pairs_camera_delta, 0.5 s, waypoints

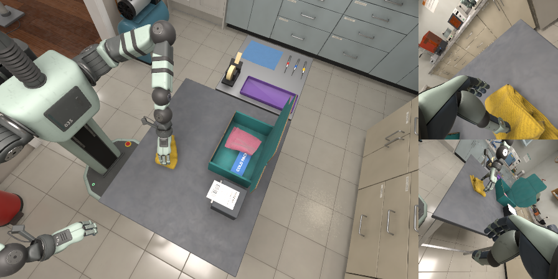R -411 304 690, -5 44 90, 82 -49 29, 40, tips 13 13 104, 17 66 105, 3 65 105, -10 66 102. L -198 61 931, -6 38 92, 0 -92 38, 74, tips 12 4 104, 18 -83 105, 3 -82 105, -11 -83 103. Base. Camera 929, 5 -44 -89

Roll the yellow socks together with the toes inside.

R: position x=+0 y=+1 z=+0 rotation rx=+0.1 ry=+0.0 rz=+0.0 grip=+1 thumb thumb_x=+0 thumb_y=+0 thumb_z=+0 index index_x=+0 index_y=+0 index_z=+0 middle middle_x=+0 middle_y=+0 middle_z=+0 ring ring_x=+0 ring_y=+0 ring_z=+0 | L: position x=+1 y=+19 z=+3 rotation rx=+11.6 ry=+5.9 rz=+9.0 grip=-22 thumb thumb_x=+1 thumb_y=-12 thumb_z=+0 index index_x=+0 index_y=+13 index_z=+0 middle middle_x=+0 middle_y=+12 middle_z=+0 ring ring_x=+0 ring_y=+11 ring_z=+0 | base forward=+0 left=+0 turn_left=+0.0
